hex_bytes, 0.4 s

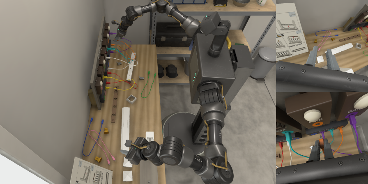R -190 1109 1345, -49 87 2, 3 0 100, 12. L -62 925 340, -61 71 35, 50 0 87, 26. Base. Camera 2101, 0 81 59, 100 0 0

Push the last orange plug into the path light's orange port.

83E7F28448177FD7C9FFF800800800800800800C27800800800
